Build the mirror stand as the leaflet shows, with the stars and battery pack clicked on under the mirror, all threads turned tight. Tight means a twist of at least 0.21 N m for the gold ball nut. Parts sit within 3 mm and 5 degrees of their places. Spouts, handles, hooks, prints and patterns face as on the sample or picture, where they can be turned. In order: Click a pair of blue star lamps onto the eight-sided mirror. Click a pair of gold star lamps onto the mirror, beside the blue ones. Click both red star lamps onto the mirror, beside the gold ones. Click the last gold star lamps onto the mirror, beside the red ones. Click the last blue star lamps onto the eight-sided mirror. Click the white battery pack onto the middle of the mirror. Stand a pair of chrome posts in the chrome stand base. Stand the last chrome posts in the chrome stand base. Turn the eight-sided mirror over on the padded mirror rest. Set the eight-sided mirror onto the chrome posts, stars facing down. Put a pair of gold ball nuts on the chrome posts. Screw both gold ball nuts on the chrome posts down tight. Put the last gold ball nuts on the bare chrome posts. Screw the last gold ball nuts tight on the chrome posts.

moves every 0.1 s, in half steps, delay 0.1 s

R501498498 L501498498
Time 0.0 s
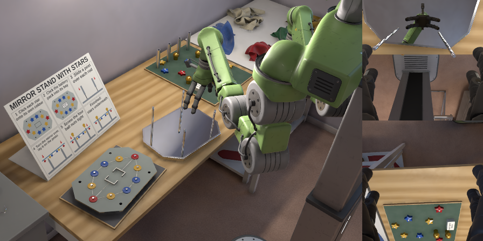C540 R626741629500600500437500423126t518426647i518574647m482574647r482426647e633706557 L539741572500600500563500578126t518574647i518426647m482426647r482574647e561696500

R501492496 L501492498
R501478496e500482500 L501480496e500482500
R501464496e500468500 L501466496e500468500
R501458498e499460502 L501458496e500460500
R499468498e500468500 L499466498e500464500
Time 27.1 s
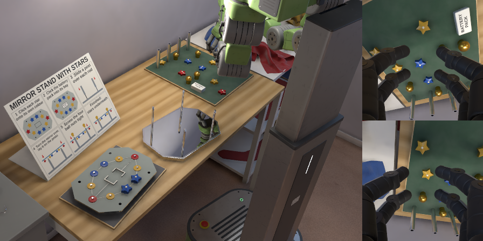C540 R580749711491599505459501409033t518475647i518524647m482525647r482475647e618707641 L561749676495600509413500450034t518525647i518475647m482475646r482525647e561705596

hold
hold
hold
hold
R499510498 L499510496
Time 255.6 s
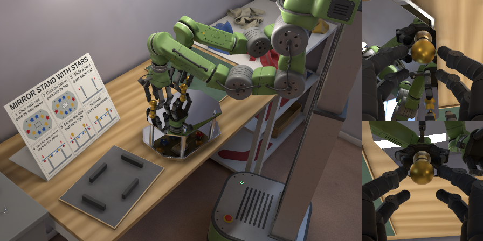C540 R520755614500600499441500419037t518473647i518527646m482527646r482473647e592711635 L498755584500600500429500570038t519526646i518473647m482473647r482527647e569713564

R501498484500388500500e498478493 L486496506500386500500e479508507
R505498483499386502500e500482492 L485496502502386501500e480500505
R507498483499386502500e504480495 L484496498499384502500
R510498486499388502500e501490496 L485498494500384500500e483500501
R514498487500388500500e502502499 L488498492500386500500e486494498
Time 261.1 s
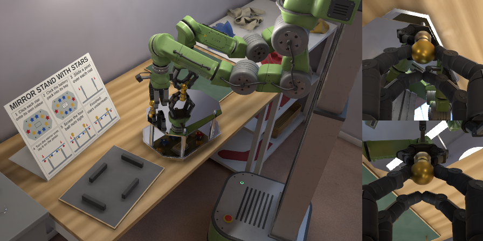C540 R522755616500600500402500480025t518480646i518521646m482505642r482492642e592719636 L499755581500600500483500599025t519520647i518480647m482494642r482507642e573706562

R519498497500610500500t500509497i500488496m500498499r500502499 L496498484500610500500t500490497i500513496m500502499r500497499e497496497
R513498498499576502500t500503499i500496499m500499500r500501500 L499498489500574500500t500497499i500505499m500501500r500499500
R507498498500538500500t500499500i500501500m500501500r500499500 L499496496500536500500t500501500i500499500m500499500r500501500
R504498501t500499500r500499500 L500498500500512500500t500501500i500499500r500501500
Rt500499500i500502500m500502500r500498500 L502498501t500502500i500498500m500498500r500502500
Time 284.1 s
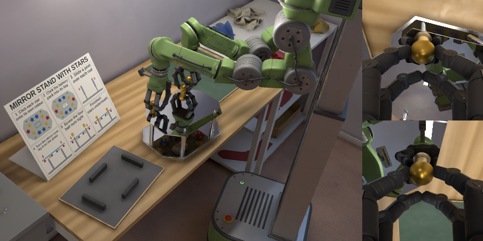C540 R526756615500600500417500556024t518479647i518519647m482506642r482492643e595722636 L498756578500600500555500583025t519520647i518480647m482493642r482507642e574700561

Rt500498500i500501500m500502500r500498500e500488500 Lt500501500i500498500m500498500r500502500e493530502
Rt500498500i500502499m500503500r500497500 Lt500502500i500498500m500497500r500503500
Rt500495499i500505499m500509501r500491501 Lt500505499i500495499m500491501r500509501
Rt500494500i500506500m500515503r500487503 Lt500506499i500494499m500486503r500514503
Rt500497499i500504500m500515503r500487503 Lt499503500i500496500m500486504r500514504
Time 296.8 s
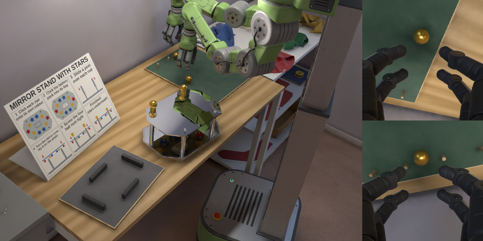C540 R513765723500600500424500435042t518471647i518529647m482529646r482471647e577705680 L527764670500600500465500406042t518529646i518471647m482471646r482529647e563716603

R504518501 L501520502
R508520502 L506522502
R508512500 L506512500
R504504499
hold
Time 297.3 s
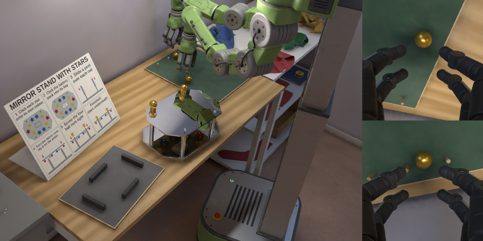C540 R513769724500600500424500435042t518471647i518529647m482529646r482471647e578707680 L527769671500600500464500407042t518529646i518471647m482471646r482529647e563718603

hold
R501498496
L501500498
R501502496e500512500 L501504498e497512503
R499516496 L501518498
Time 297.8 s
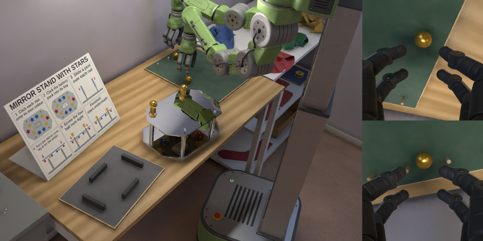C540 R513769723500600500424500435042t518471647i518529647m482529646r482471647e578707680 L527769671500600500465500406042t518529646i518471647m482471646r482529647e563718603

R499534496 L501534496
R497544497 L501546498
R499550496 L501552496
R499542498501502502500 L501544496
R501530498 L501530496
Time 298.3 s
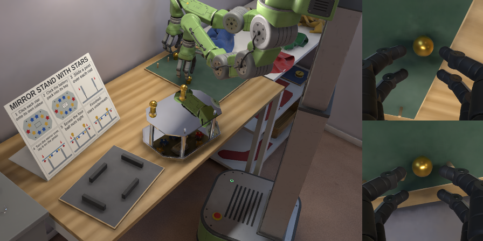C540 R513780723500600500424500435042t518471647i518529647m482529646r482471647e577713680 L527780671500600500465500407042t518529646i518471647m482471646r482529647e563722602

R502514499 L503514497
hold
L501500498
Rt500504500i500496500m500496500r500504500 Lt500496500i500505500m500503500r500496500
Rt500510500i500490500m500491500r500509500 Lt500491500i500510500m500509500r500490500
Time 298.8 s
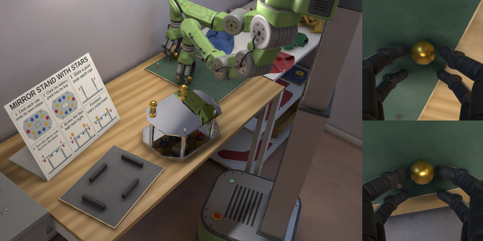C540 R513783723499600500424500436042t518471647i518529647m482529646r482471647e577713680 L527783671500600500465500407042t518529646i518471647m482471646r482529647e563723602

Rt500512500i500487500m500488500r500512500 Lt500488500i500512500m500511500r500488500
R501498496t500503499i500495499m500496499r500504499 Lt500498500i500503499m500502500r500497499
Rt500504498i500492497m500493498r500507498 Lt500496498i500507497m500506498r500494497
Rt500509496i500486494m500489495r500511495 Lt500492496i500514494m500510496r500490495
R501498498t500511496i500485494m500488495r500513495 Lt500489496i500516494m500514495r500486495
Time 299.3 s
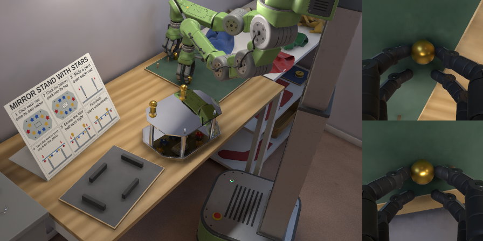C540 R513783723499600500424500436027t518478646i518522647m482519646r482481646e577713680 L527784671500600500465500406028t518522647i518478647m482479646r482520646e563723602

Rt500513496i500484495m500489496r500511496 Li500515495
Lt500488496i500516495m500507498r500493498
Rm500497500
Ri500483494r500502500 Li500516495r500498500
R502492499 L501494496
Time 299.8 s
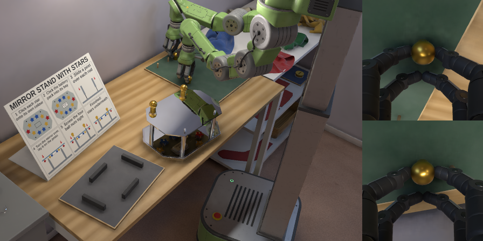C540 R512783723499600500424500436025t518480646i518521646m482507641r482493641e577713680 L527784671500600500465500406025t518520646i518480646m482493642r482507641e563723602

R503476497 L501480496
R503458490500494500500 L498460493
R502438470500482500500 L491438481
R506428443500466500500 L480430459500498500500
R509438411501446498500 L465436432498494499500
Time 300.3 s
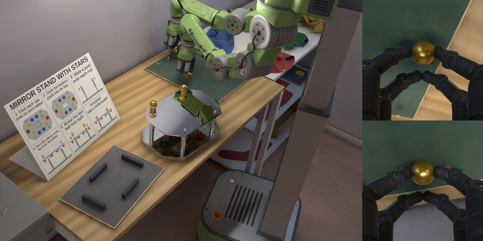C540 R513776721499600500427499431025t518480646i518521646m482507642r482493642e579712678 L526776669500600500465500406025t518520646i518480646m482493642r482506642e563722601

R509452386501432498500 L453446410498492499500
R510460378501426498500 L447454402500490500500
R510462376501424498500e529484448 L445456399498490499500e493500473
R510462378499424498500 L445456401498490499500
R512462379499424498500 L444456403498492499500
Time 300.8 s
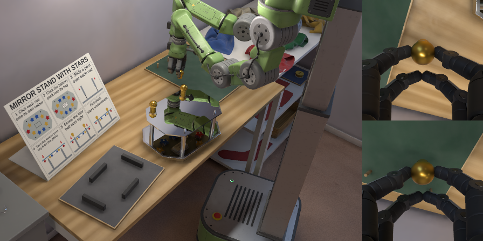C540 R515761690499600501486501401025t518480646i518521646m482507642r482493642e588709661 L513760645500600501472501404025t518520646i518480646m482493642r482506642e560722587

R512464379499424498500 L445458401498492499500
R512462377498422499500 L445454399498490499500
R512462377498424499500 L445454399498490501500
R512462377501424498500 L445456399498490501500
R510462378501424498500 L445456401498492499500
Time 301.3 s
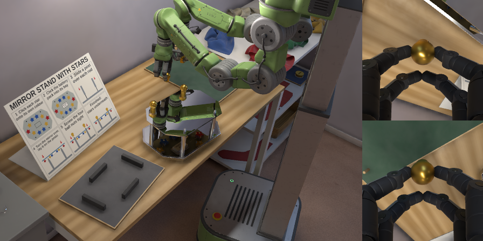C540 R518752661499600501547501412025t518480646i518521646m482507642r482493642e594706653 L499750621500600501479501402025t518520646i518480646m482493642r482506642e558716579

R510462378498424499500e492500469 L446456404498492499500
R512462379498424499500 L450458407500492500500
R510462382498426499500e485492465 L456464419500492500500
R511462387499430498500 L469470441498494501500
R510468399498436499500 L483482464498496501500
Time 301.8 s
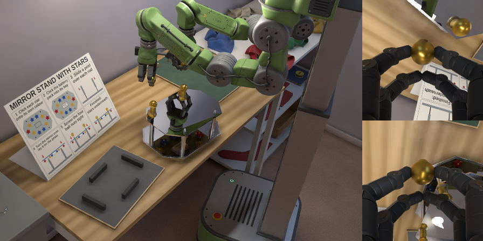C540 R520742629499600501593501463025t518480646i518521646m482507642r482493642e593702644 L485739596500600501487502401025t518520646i518480646m482493642r482506642e553705571

R510476428498452499500 L494492486
R508484459498472499500 L501496498
R505492483
hold
hold
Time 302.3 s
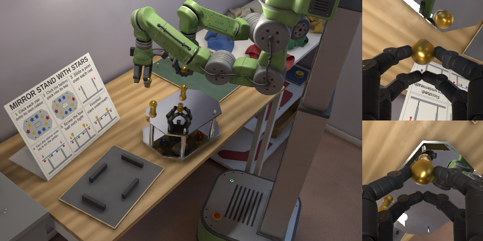C540 R522737611500600500600500499025t518480646i518521646m482507642r482493642e591698638 L483737591500600501489501401025t518520646i518480646m482493642r482506642e551702569

hold
R502498501
hold
L503498503
L503498505
hold
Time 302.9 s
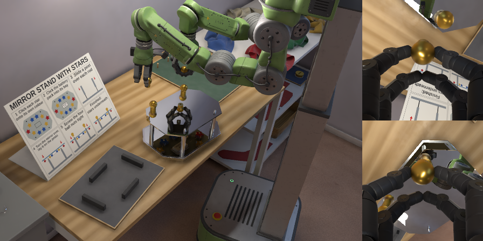C540 R522737611500600500600500498025t518480646i518521646m482507642r482493642e591698638 L483737592500600500489500401025t518520646i518480646m482493642r482506642e551703570

hold
hold
B495502502
B484506506
B470510510
R510494493501498502500 B457514514
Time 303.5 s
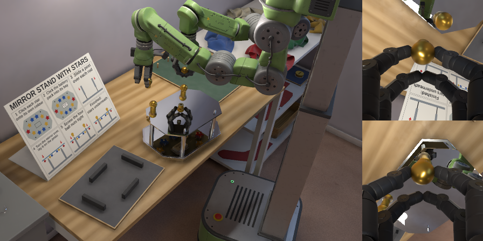C540 R523738610500600500600500499025t518480646i518521646m482507642r482493642e593698636 L484738590500600500489500401025t518520646i518480646m482493642r482506642e554702567

B448517517
B444518519
B445518519
B451516517
B461513513
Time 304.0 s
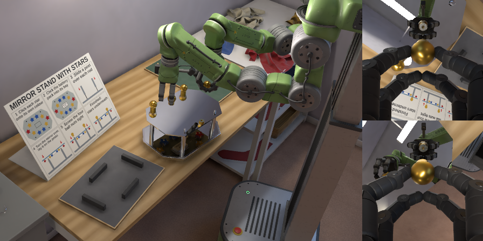C540 R547737584499600500600501506025t518480646i518521646m482507642r482493642e613698617 L509736563499600501496501400025t518520646i518480646m482493642r482506642e578702546

B474509509
B488504505
hold
hold
hold
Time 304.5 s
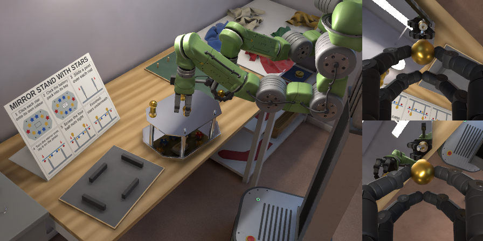C540 R557737574499600500600501509025t518480646i518521646m482507642r482493642e622698608 L520737551499600501499501400025t518520646i518480646m482493642r482506642e589703536

hold
hold
hold
hold
hold
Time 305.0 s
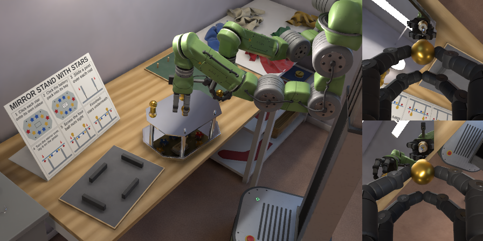C540 R556737575499600500600501509025t518480646i518521646m482507642r482493642e622698609 L519737552500600500499500400025t518520646i518480646m482493642r482506642e589703536

hold
R498504501500508500500 L499510502
R498510501498516499500 L498522499499500502500e502512501
R492518500496528499500 L497528497
R487524501496538499500 L498526499499500502500
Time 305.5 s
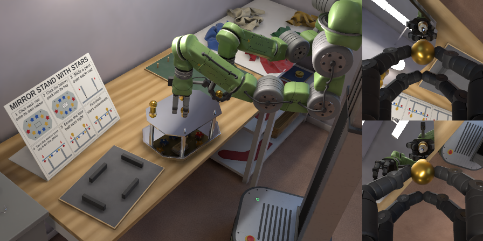C540 R555739575500600499600500501025t518480646i518521646m482507642r482493642e620700608 L518740552499600500499500400025t518520646i518480646m482493642r482506642e589705536

R487520501496532499500 L498514499
R493516502498522499500
hold
L504498501
R504498501
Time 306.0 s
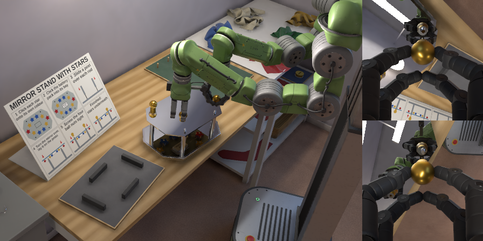C540 R552743575501600497598499480025t518480646i518521646m482507642r482493642e619704608 L517743551499600500499500400025t518520646i518480646m482493642r482506642e589707536

hold
hold
hold
R501500502500502500500
R503500505
hold
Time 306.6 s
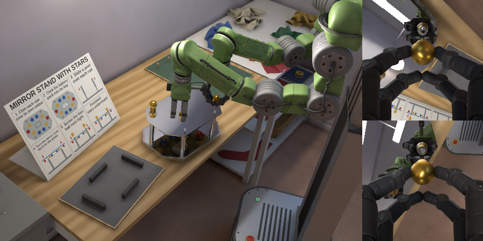C540 R552743575500600497598499480025t518480646i518521646m482507642r482493642e619704608 L517743551499600500499500400025t518520646i518480646m482493642r482506642e589707536

hold
hold
R505508505 L508508500
R506520510498500501500 L515520500
R507528510 L516528501
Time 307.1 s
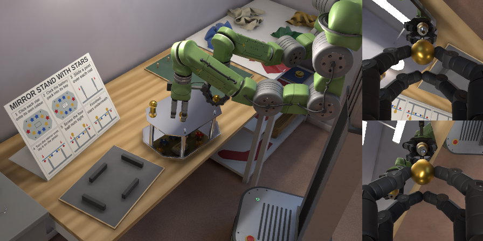C540 R552744576500600497598499479025t518480646i518521646m482507642r482493642e619704609 L518744551499600500499500400025t518520646i518480646m482493642r482506642e590707536

R507530510 L516530501
R504528507 L512528501
R501522502 L506524502
R502514501 L502518501
R502510501 L500512500
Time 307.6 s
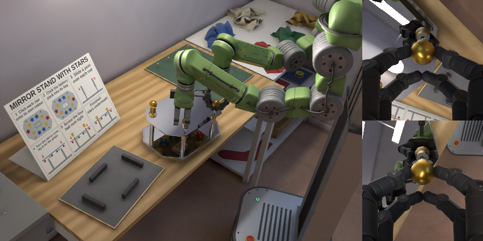C540 R553752578500600496598499479025t518480646i518521646m482507642r482493642e621710610 L521752551499600500499500400025t518520646i518480646m482493642r482506642e593713536

R502508501 L502506501
R504506501 L504504501
hold
hold
R502498501 L502498501
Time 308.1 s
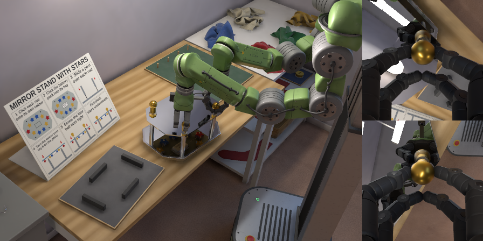C540 R553754578500600496598499479025t518480646i518521646m482507642r482493642e621711610 L521754551499600500499500400025t518520646i518480646m482493642r482506642e593715536

hold
hold
R502500501 L502500501
R502502501500506500500 L503504503500508500500
R497502503498542499500 L504502507500548500500
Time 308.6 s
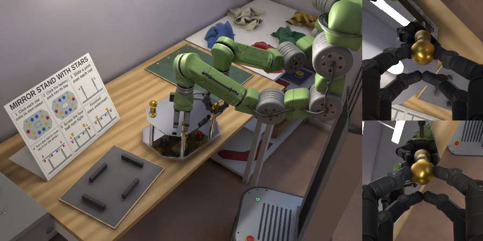C540 R553754578500600496598499479025t518480646i518521646m482507642r482493642e621712610 L520755551499600500498500400025t518520646i518480646m482493642r482506642e593715536

R490500507499582498500 L508500515498592499500
R488500511499602496500 L512500518498612499500
R490500512501604496500 L514500516498616499500
R494498515501604496500 L517500513498616499500
R496498515499604496500e491510504 L520500510498616499500
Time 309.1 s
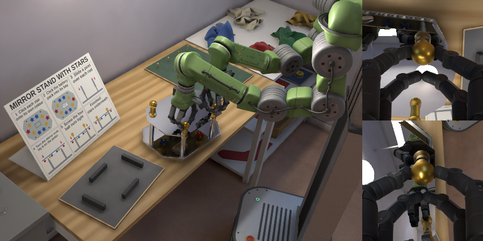C540 R550755580500600496554497416024t518480646i518521646m482507642r482493642e618716610 L522755555499600500422499437025t518520646i518480646m482493642r482506642e596711536

R499500516499606496500e498504506 L521500506500616500500e511490499
R501498517499606496500 L520500502500616500500
R505498518499604496500 L521500498500614500500
R508500517499604496500 L520500495498616499500
R511500513501604496500 L517500490498616499500e516494494
